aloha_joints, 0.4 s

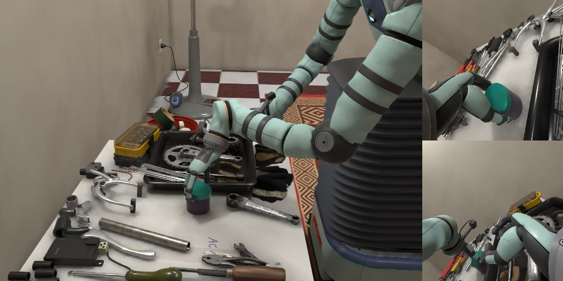R joints 32 35 -49 87 36 30 66, 505 -37 496, 17 99 0, 99 -17 0, 12, tips 14 22 90, 15 57 91, 6 36 62. L joints 49 13 -31 79 20 -116 137, 577 150 412, 2 2 -100, -53 -85 -2, 59, tips 15 -4 105, 17 -76 106, 2 -75 104. Torso joints 24. Camera 483 937 969, 7 -88 -46, -100 -8 0
[0.851, 0.218, -0.548, 1.374, 0.347, -2.033, 2.383, 0.74, 0.015, -0.004, 0.105, 0.017, -0.076, 0.106, 0.002, -0.075, 0.104, 0.559, 0.613, -0.855, 1.527, 0.630, 0.527, 1.148, 0.15, 0.014, 0.022, 0.090, 0.015, 0.057, 0.091, 0.006, 0.036, 0.062, 0.024]

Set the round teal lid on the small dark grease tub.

[0.845, 0.333, -0.663, 1.438, 0.384, -1.882, 2.226, 0.55, 0.014, -0.030, 0.102, 0.017, -0.060, 0.105, 0.003, -0.065, 0.104, 0.560, 0.614, -0.853, 1.529, 0.632, 0.524, 1.148, 0.15, 0.014, 0.022, 0.091, 0.015, 0.057, 0.091, 0.006, 0.036, 0.061, 0.023]
